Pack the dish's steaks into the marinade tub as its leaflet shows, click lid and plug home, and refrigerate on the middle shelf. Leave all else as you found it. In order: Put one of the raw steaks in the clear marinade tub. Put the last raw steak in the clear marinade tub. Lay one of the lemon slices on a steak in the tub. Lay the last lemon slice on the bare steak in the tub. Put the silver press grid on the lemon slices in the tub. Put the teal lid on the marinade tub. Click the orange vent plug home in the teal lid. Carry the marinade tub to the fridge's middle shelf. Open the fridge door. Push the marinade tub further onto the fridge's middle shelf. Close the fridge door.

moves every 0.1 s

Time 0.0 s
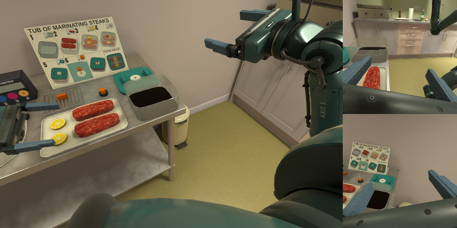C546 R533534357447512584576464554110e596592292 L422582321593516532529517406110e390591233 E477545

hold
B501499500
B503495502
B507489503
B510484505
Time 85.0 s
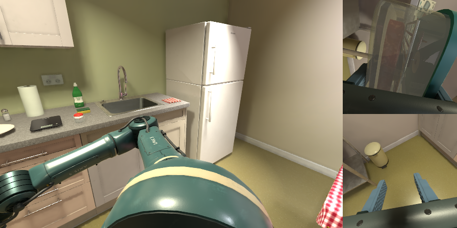C521 R381600297428564475467500594056e481556358 L449640139408500461500400500087e509587108 E420520

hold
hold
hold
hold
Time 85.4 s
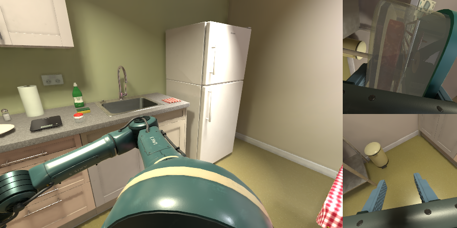C521 R381600297428564475467500594056e481556358 L449640139408500461500400500087e509587108 E420520

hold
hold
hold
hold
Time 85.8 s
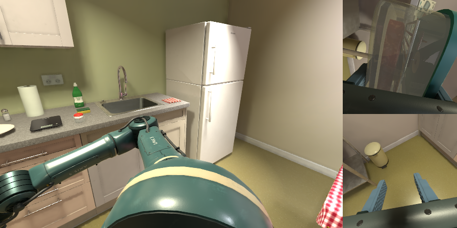C521 R381600297428564475467500594056e481556358 L449640139408500461500400500087e509587108 E420520

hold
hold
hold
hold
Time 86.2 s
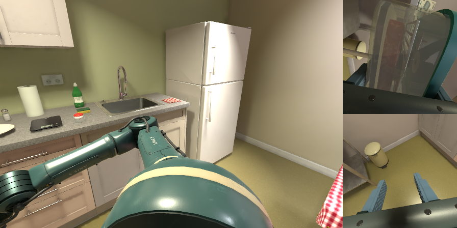C521 R381600297428564475467500594056e481556358 L449640139408500461500400500087e509587108 E420520

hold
B501499499
B502497498
B502496497
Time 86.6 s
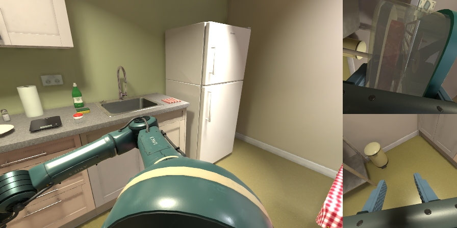C521 R381600297428564475467500594056e481556358 L449640139408500461501400500087e509587108 E420520

B503495496
B504494494
B505492493
B506491493
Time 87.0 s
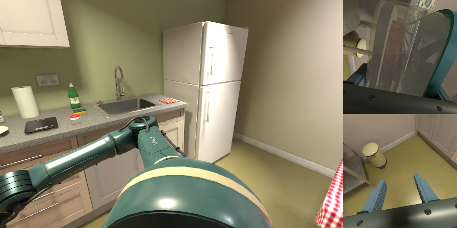C521 R381600297428564475467500594056e481556358 L449640139408500461501400500087e509587108 E420520

B507490492
B508488491
B508487490
B509486489
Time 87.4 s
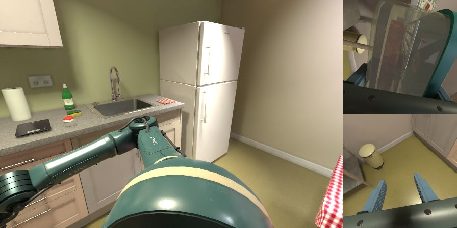C521 R381600297428564475467500594056e481556358 L449640139408500461501400500087e509587108 E420520

B510485488
B511484487
B511482486
B512481485
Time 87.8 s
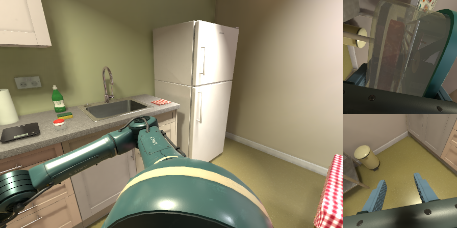C521 R381600297428564475467500594056e481556358 L449640139408500461501400500087e509587108 E420520

B512480484
B513479483
B514478482
B515477482
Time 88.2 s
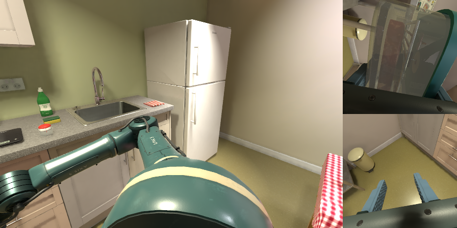C521 R381600297428564475467500594056e481556358 L449640139408500461501400500087e509587108 E420520

B516476481
B516475480
B517473479
B517472478
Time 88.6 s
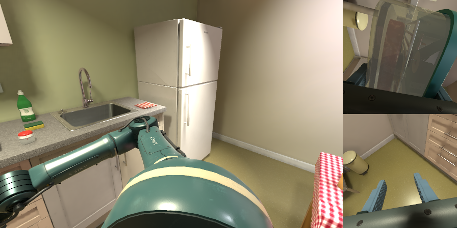C521 R381600297428564475467500594056e481556358 L449640139408500461500400500087e509587108 E420520

B518472477
B518471477
B519470476
B520469475
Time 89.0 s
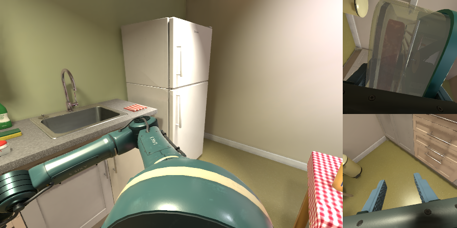C521 R381600297428564475467500594056e481556358 L449640139408500461500400500087e509587108 E420520

B521468474
B521467474
B521466473
B521465473
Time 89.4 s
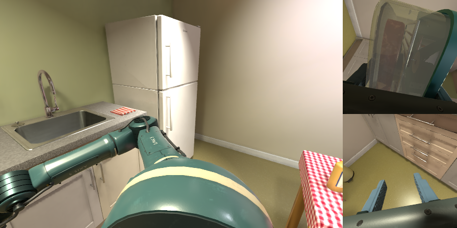C521 R381600297428564475467500594056e481556358 L449640139408500461500400500087e509587108 E420520

B522464472
B522464472
B523464471
L500496500 B523463471
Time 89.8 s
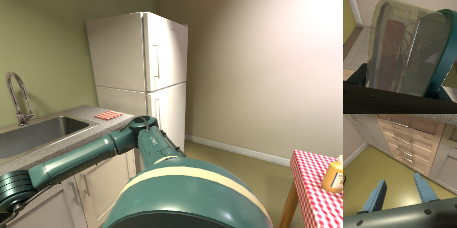C521 R381600297428564475467500594056e481556358 L449640139408500461501400500087e509587108 E420520

B524462470
B524461469
B524461469
B524461469
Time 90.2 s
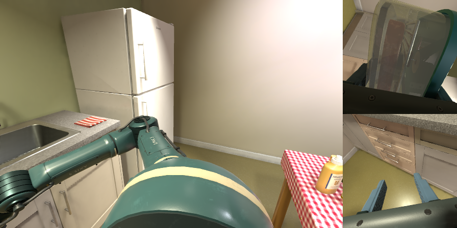C521 R381600297428564475467500594056e481556358 L449640139408500461501400500087e509587108 E420520

B525460469
B525459468
B525459467
B526459467
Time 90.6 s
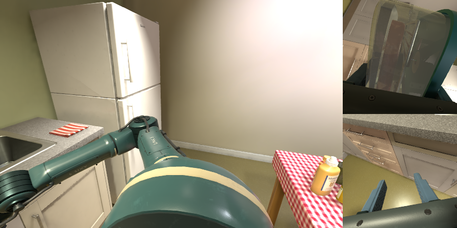C521 R381600297428564475467500594056e481556358 L449640139408500461501400500087e509587108 E420520

B526459467
B526458467
B526458467
B526458467
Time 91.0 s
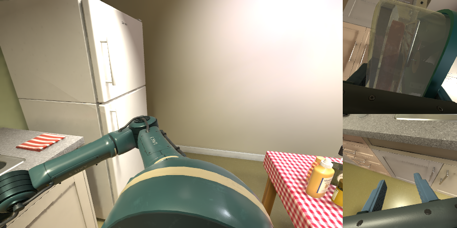C521 R381600297428564475467500594056e481556358 L449640139408500461501400500087e509587108 E420520

B526458467
B526457467
B526457466
B526458466
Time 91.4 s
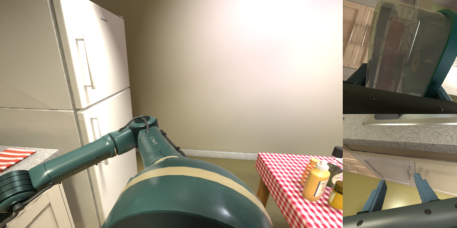C521 R381600297428564475467500594056e481556358 L449640139408500461500400500087e509587108 E420520

B526458466
B526458467
B526458467
B527458467
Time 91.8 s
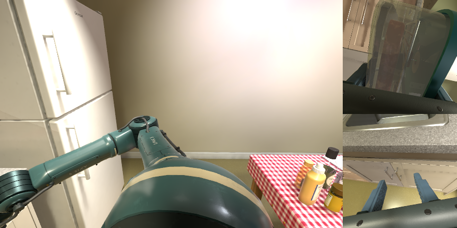C521 R381600297428564475467500594056e481556358 L449640139408500461500400500087e509587108 E420520

B526458467
B526458467
B526458467
B526459467
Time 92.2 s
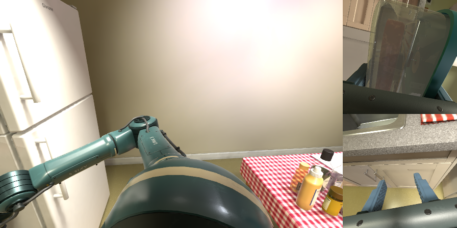C521 R381600297428564475467500594056e481556358 L449640139408500461500400500087e509587108 E420520

B525459468
B525460468
B525460469
B524460469
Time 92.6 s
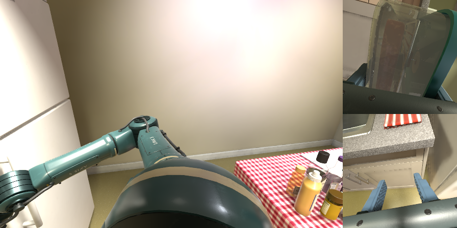C521 R381600297428564475467500594056e481556358 L449640139408500461500400500087e509587108 E420520

B524461469
B524462469
B524462470
B523462471
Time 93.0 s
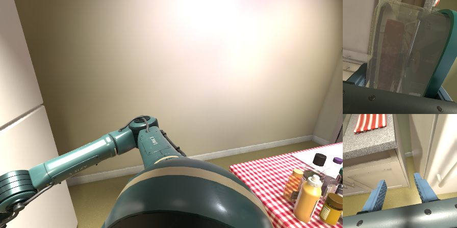C521 R381600297428564475467500594056e481556358 L449640139408500461500400500087e509587108 E420520

B523463471
B522464471
B522465472
B522466473
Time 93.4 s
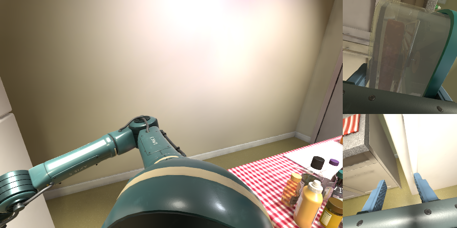C521 R381600297428564475467500594056e481556358 L449640139408500461500400500087e509587108 E420520

B521466473
B520467474
B520468475
B520469475
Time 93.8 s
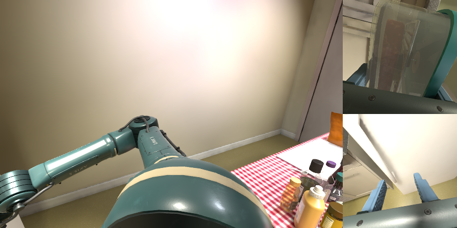C521 R381600297428564475467500594056e481556358 L449640139408500461500400500087e509587108 E420520

B519470476
B519471477
B518472478
B517472478
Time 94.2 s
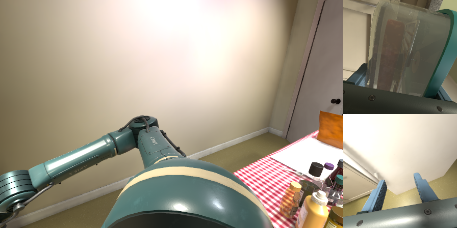C521 R381600297428564475467500594056e481556358 L449640139408500461500400500087e509587108 E420520

B517473479
B516475480
B515476480
B515477481
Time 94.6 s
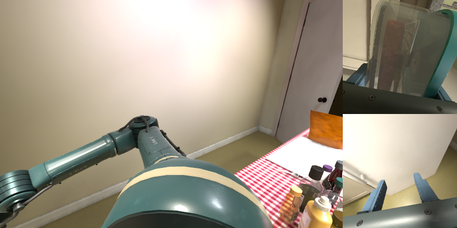C521 R381600297428564475467500594056e481556358 L449640139408500461500400500087e509587108 E420520

B514478482
B513479484
B513480484
B512481485
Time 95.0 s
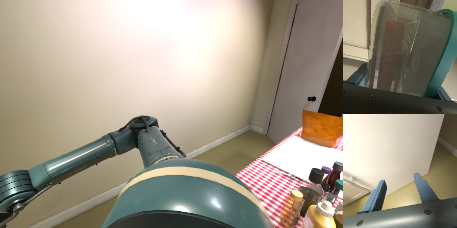C521 R381600297428564475467500594056e481556358 L449640139408500461500400500087e509587108 E420520

B511482486
B511484487
B510485488
B509486489
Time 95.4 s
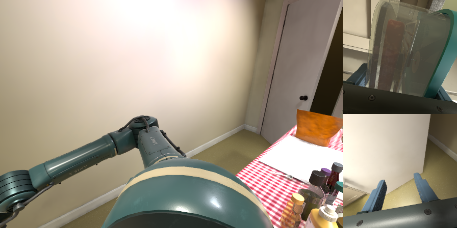C521 R381600297428564475467500594056e481556358 L449640139408500461500400500087e509587108 E420520

B508487490
B507489491
B507490492
B506491493
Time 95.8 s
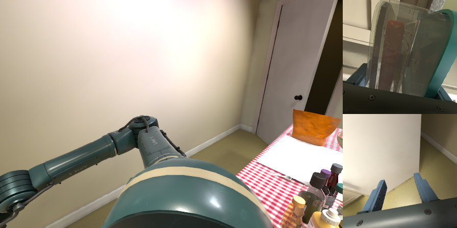C521 R381600297428564475467500594056e481556358 L449640139408500461500400500087e509587108 E420520

B505492494
B504493495
B503495495
B503496496
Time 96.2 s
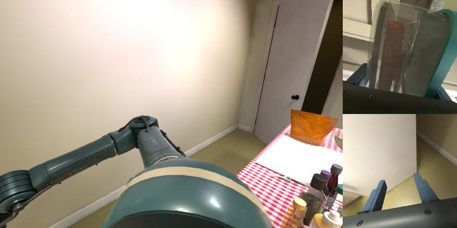C521 R381600297428564475467500594056e481556358 L449640139408500461500400500087e509587108 E420520

hold
hold
hold
hold
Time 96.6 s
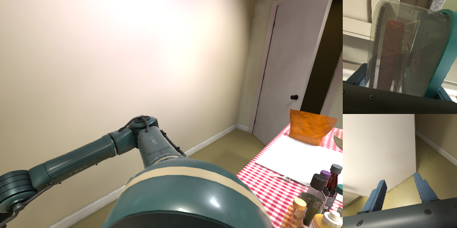C521 R381600297428564475467500594056e481556358 L449640139408500461500400500087e509587108 E420520

hold
L500499501500500500500
hold
hold
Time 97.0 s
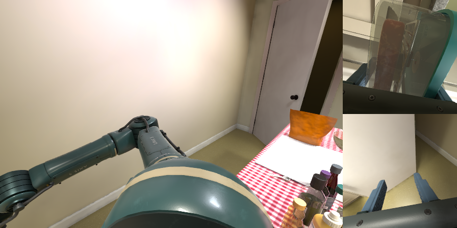C521 R381600297428564475467500594056e481556358 L449641139408504461497400498087e508587108 E420520

L500496500
hold
E506501
E522503
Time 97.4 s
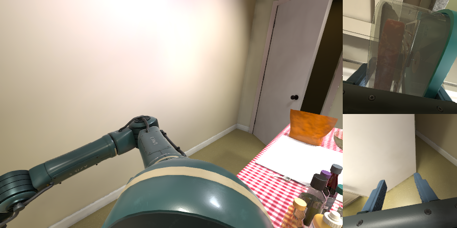C521 R382600298428564475467500595056e482556358 L448641140408503461497400498087e508587108 E421520

E547506
E576509
E604512
E628515
